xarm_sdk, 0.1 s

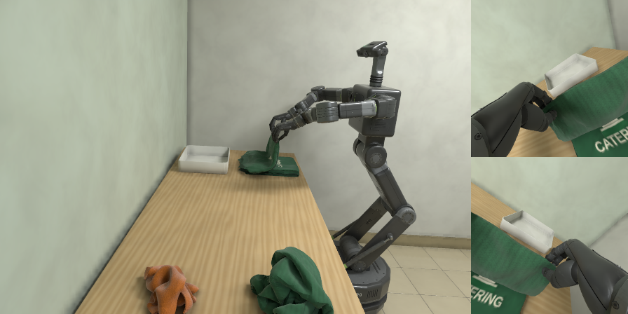R 495 -205 204, 30 10 -95, 95 -1 30, 2, tips 19 42 123, 25 60 126, 4 58 126, -13 52 122, -28 52 109. L 495 22 204, 29 -10 -95, -96 1 -30, 1, tips 19 -43 122, 23 -61 126, 3 -58 125, -13 -53 122, -28 -53 109. Base. Camera 682 1953 678, 2 -96 -29, -100 -4 5
right.set_servo_cartesian([494.7, -205.2, 204.2, 162.6, -5.7, 91.4])
right.set_gripper_position(14)
right.move_thumb(19.4, 42.4, 122.6)
right.move_index(24.8, 59.7, 126.5)
right.move_middle(4.0, 58.2, 126.2)
right.move_ring(-13.0, 51.5, 122.0)
right.move_little(-27.7, 52.2, 109.3)
left.set_servo_cartesian([495.4, 22.2, 204.1, -162.7, -5.4, -92.0])
left.set_gripper_position(10)
left.move_thumb(19.2, -43.2, 121.9)
left.move_index(22.8, -60.8, 126.3)
left.move_middle(2.8, -57.9, 125.4)
left.move_ring(-13.0, -53.0, 122.2)
left.move_little(-27.8, -52.9, 108.9)
base.move(0.0, 0.0, 0.0)

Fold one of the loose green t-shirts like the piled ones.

right.set_servo_cartesian([516.6, -206.0, 227.7, 161.5, -5.8, 91.5])
right.set_gripper_position(0)
right.move_thumb(20.5, 74.1, 104.4)
right.move_index(19.1, 35.1, 115.4)
right.move_middle(4.7, 45.5, 120.0)
right.move_ring(-12.8, 50.5, 121.6)
right.move_little(-27.6, 52.0, 109.3)
left.set_servo_cartesian([518.1, 21.7, 227.5, -161.5, -5.3, -92.2])
left.set_gripper_position(0)
left.move_thumb(19.8, -72.6, 105.4)
left.move_index(19.4, -37.1, 116.4)
left.move_middle(4.2, -46.1, 119.7)
left.move_ring(-12.5, -51.8, 122.0)
base.move(0.1, 0.2, 0.0)
